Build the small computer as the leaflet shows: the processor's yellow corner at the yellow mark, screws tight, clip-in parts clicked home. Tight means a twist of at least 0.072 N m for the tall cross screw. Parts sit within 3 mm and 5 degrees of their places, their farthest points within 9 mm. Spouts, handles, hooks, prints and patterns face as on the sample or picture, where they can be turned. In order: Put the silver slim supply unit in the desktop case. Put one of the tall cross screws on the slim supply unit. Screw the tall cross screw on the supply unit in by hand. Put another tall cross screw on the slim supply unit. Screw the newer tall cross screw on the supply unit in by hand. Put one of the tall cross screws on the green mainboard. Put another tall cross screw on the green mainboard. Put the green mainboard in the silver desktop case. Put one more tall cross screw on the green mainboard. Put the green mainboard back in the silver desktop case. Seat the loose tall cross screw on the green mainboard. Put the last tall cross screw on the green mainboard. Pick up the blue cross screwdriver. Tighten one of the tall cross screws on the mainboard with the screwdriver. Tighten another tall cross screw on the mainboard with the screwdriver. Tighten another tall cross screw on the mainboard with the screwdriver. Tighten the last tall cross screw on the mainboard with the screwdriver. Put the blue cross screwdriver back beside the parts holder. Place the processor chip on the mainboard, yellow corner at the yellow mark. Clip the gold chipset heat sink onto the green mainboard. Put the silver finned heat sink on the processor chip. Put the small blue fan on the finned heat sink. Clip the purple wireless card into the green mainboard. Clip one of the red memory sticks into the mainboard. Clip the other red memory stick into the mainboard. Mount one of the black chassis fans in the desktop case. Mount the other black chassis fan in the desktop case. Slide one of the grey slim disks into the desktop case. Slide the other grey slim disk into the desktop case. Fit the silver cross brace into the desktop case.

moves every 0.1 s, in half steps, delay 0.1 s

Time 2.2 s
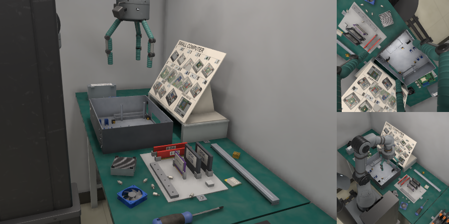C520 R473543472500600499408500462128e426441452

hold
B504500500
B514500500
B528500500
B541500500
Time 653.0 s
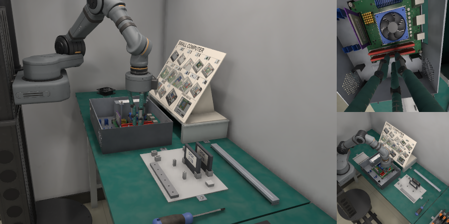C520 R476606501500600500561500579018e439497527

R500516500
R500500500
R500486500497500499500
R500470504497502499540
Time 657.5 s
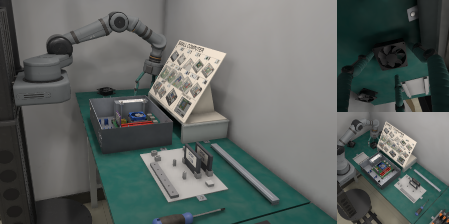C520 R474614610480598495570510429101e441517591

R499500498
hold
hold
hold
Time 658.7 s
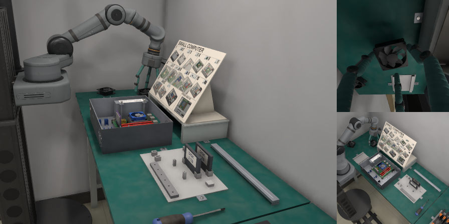C520 R473603608482598495589514457094e438509589

R481466486513424501500
R479468485513424499500e470466489
R476470484513422499500e465470488
R476470484513422499500
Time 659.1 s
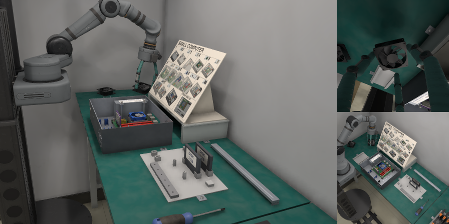C520 R468596605484599496598516513094e432501586

R478470483513422501500
R481470484512422502500
R481472484511422500500
R477472486511422500500
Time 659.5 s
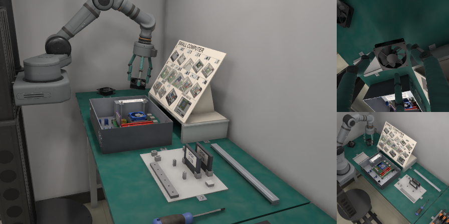C520 R464590602486599497574512566094e426494583

R476470484511424500500
R479470485508424499500
R481472486508428499500
R482476488506436500500
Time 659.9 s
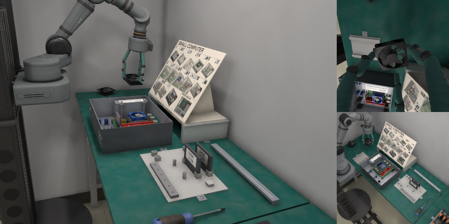C520 R459584598489599497526506596094e419487579

R485482491504452500500
R491488493503466501500
R494494496
R499498498501496502500
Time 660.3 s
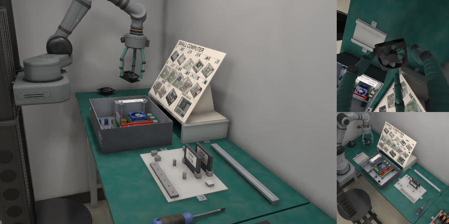C520 R456580596490599497494502600094e415484577

hold
hold
hold
B500495500
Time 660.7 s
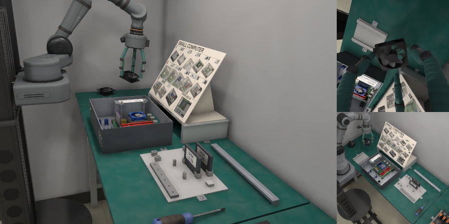C520 R456580596490599498494502600094e415484577

B500486500
B500476500
B500467500
B500458500
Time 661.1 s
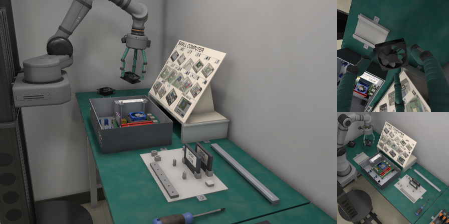C520 R459580590490599497494502600094e417484572

B499450500
B499443499
B500438499
B501434500
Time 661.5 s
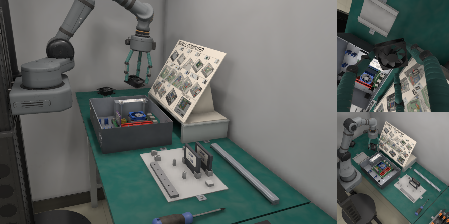C520 R467580569490599497494502600094e424484553

R500500500 B500432500
B499430500
B500430500
B501432500
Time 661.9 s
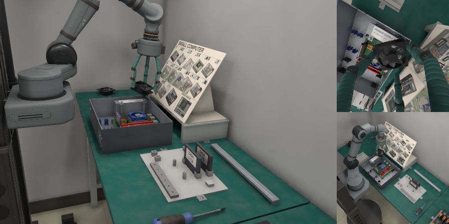C520 R478580542490599498494502600094e435484526

B500435499
B500440499
B500445500
B500452500
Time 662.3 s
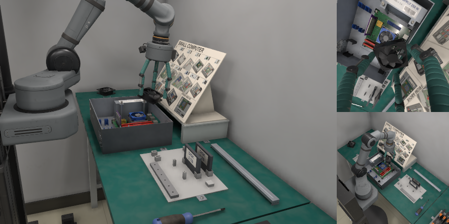C520 R489580516490599498494502600094e446484500

B500460500
B500469500
B500478500
B500488500
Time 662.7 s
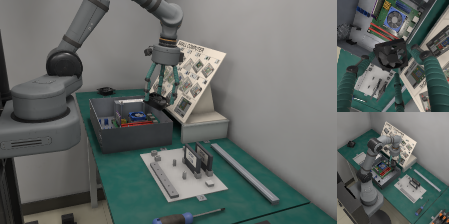C520 R495580501489599498494502600094e453484483

hold
hold
hold
hold
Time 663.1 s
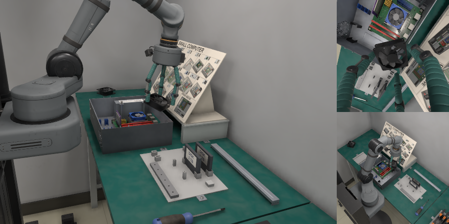C520 R495580500490599498494502600094e454484481

hold
R497502497502488499500
R491504495502472499500
R488504492504456499500
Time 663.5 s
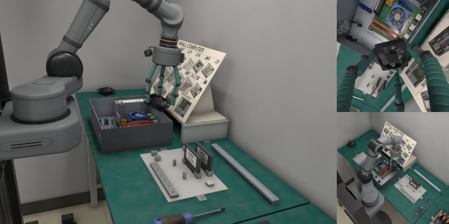C520 R495581500490599498488501599094e454484481

R485506489506442498500
R481510486508430499500
R481510484508426499500
R481510484506424498500
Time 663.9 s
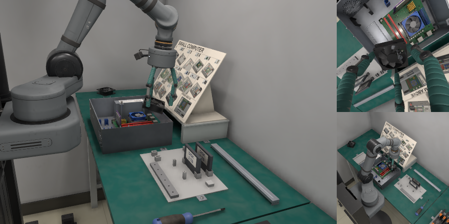C520 R492582497492600498445497584094e450482479

R480508487506422498500
R480508487506422498500
R481510484504424499500
R481510484503424497500
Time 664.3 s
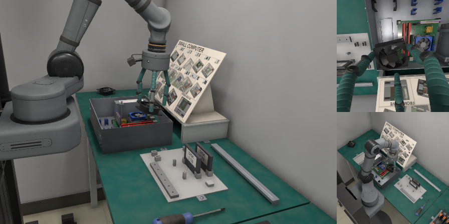C520 R488585494495600499409495540094e447479477

R480510487503422497500
R480510487503422497500
R481508486504424499500
R481508484501424497500
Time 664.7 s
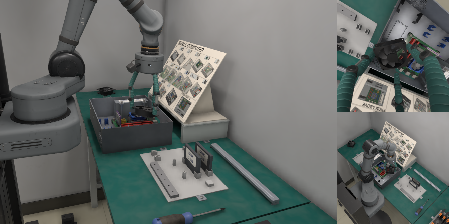C520 R483587491497600500401497484094e443477474

R481510484501424497500e481498495
R480510487501428497500
R482508488501436497500
R489504489499452498500
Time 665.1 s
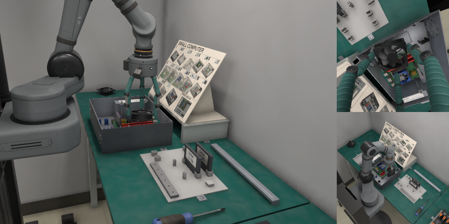C520 R479589488499600500424500435094e439476473

R493504494499468498500
R497502497500484500500
R497500499
hold
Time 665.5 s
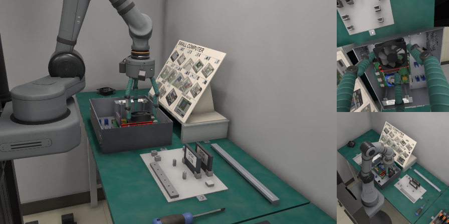C520 R478590486500600500439500421094e437476472

hold
hold
hold
R498500501
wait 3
R497510497
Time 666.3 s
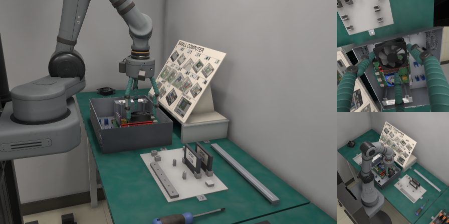C520 R477590487500600500439500421094e437476472

R494520491499498498500
R495522493
R497518497
R499518498
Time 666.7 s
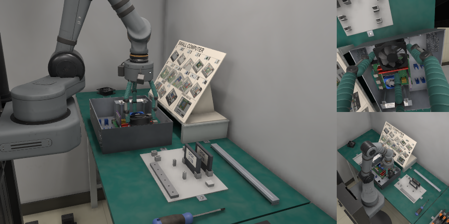C520 R477593486501600500439500420094e439476472

R501518497
R503516497
R502516495e509508507
R503514492e507510506
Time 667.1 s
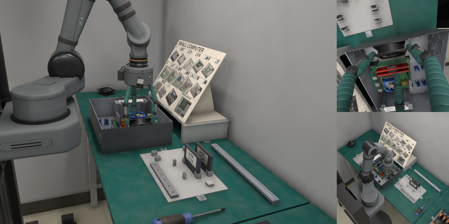C520 R477597485501600500440500420094e442477473

R503512492e508508503
R504508494
hold
hold
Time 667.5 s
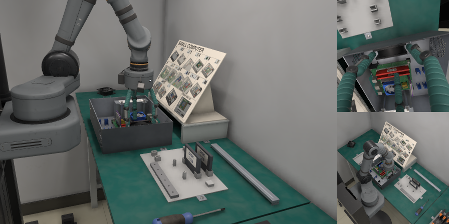C520 R477599484500600500439500420094e443479474

hold
R491500510e484508502
R480500519497500499500
R461502516
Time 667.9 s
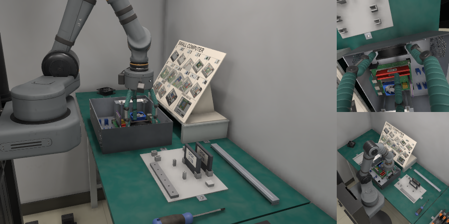C520 R477599485500600500439501420094e442479474

R449504508497500499500e457498505
R442506500497500499500e451502502
R444506499495500498500e451500502
R452508500e462502502
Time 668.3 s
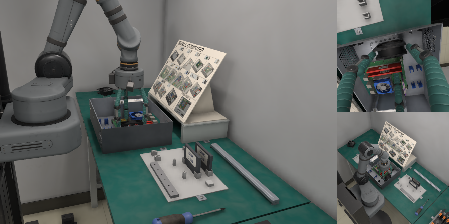C520 R467600487502600498439500420094e433479475

R468510500e477502501
R483512500e493506503
R496514500e501510504
R500508500e503504501
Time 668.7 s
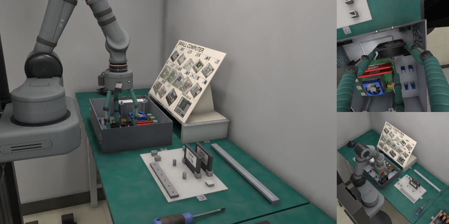C520 R459603487502600497439499420094e428480476

hold
hold
hold
R500500500
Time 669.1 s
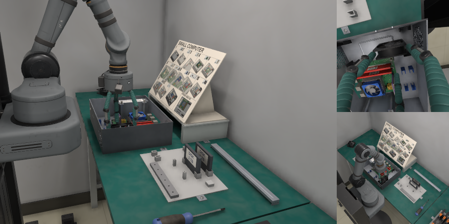C520 R459603487502600496439499420094e428481476

hold
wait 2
R500500500500500500510
hold
hold
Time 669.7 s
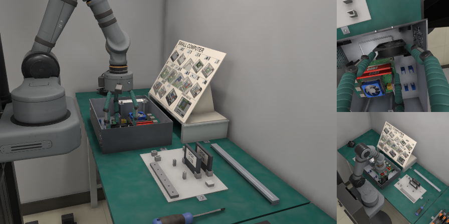C520 R459603487502600496439498420097e428481476

hold
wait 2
R501498497
R506494487
R508490477503502501500e494496485
